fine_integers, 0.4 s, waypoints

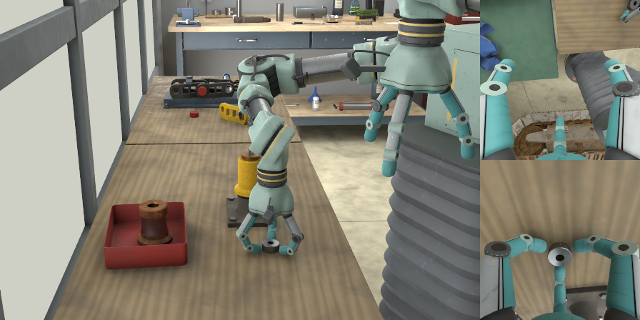R 439 -191 851, 0 0 -100, 44 -90 0, 45, tips 0 -31 132, 26 15 132, -27 15 132. L 421 152 1173, 0 0 -100, 0 -100 0, 142, tips 0 82 147, 71 -41 147, -71 -41 147. Base. Camera 1002 746 1448, -44 -83 -34, -89 46 0
43919,-19073,85144,30603,7074,-59,4527,0,-3077,13248,2644,1536,13234,-2655,1514,13243,42115,15235,117260,31410,9,-34,14210,0,8201,14657,7110,-4104,14653,-7110,-4105,14653,0,0,0

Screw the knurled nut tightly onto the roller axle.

43919,-19063,85162,30601,7080,-52,1648,0,-2339,13254,1764,959,13261,-1772,1047,13267,42118,15227,117258,31409,10,-19,14210,0,8202,14656,7110,-4104,14653,-7109,-4104,14653,12,-5,-2
